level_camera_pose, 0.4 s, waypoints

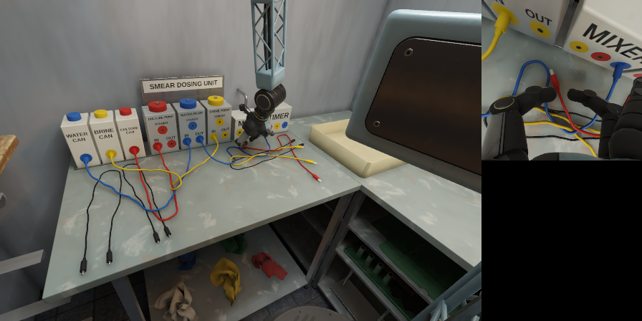R 65 489 862, -19 89 42, 73 -17 67, 18, tips 0 -21 158, 30 125 156, 0 20 160, -30 125 157. Camera 1332, 4 56 83, 100 -7 0
R516622466481589542573483567018t500500500i500500500m500500500r500500500

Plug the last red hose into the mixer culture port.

R513627466487588546578481559018i500500501r500500499
